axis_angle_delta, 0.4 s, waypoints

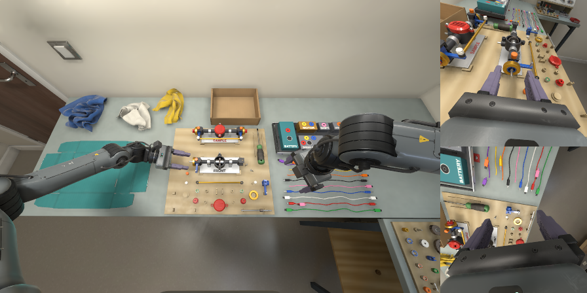R 354 -262 223, 0 0 -100, -94 -33 0, 94. L 454 150 82, -5 -92 -39, -100 5 1, 51. Base. Head 0 66. Camera 219 0 770, 41 0 -91, 0 -100 0

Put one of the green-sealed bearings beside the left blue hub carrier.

right position: 0.0 0.0 0.0
left position: -3.1 0.8 3.3; rotation: 0.82 -0.15 -0.55 25.5
base: 0.0 0.0 0.0
